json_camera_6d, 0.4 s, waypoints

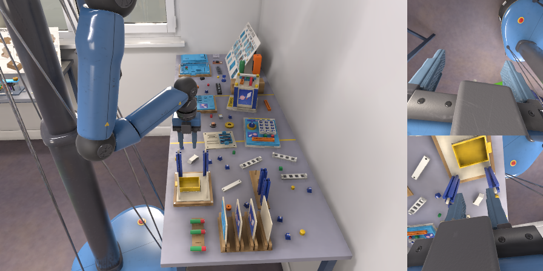R -57 30 1056, 0 79 61, -100 -1 2, 36. L -499 -305 1449, 0 80 60, 41 55 -73, 94. Base. Camera 846, 0 -80 -60
{"right": {"position": [-0.057, 0.030, 1.056], "rotation": [-0.020, 0.609, -0.793, -1.000, -0.012, 0.015], "gripper": 0.036}, "left": {"position": [-0.499, -0.305, 1.449], "rotation": [0.910, -0.252, 0.330, 0.415, 0.549, -0.726], "gripper": 0.094}, "base": [0.000, 0.000, 0.000]}

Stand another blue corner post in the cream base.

{"right": {"position": [0.080, 0.063, 1.036], "rotation": [0.020, 0.602, -0.798, -1.000, 0.011, -0.017], "gripper": 0.036}, "left": {"position": [-0.498, -0.305, 1.449], "rotation": [0.910, -0.251, 0.330, 0.415, 0.549, -0.726], "gripper": 0.094}, "base": [0.000, 0.000, 0.000]}
